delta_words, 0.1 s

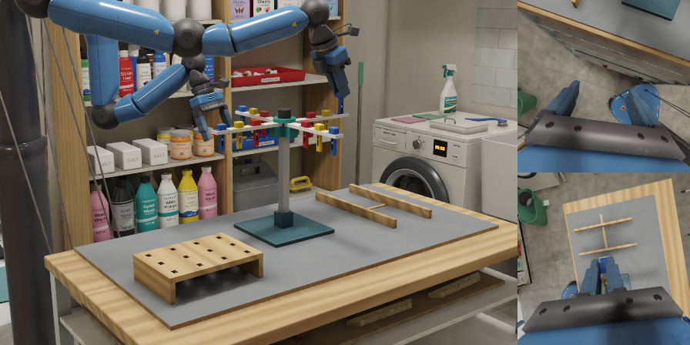R 216 255 1794, 35 90 25, 57 0 -82, 15. L -124 416 2038, 33 92 -21, -71 9 -70, 84. Base. Camera 612, 0 26 97, 100 0 0

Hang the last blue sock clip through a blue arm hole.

R down 18 near 1 close 8 L right 0 B500500500
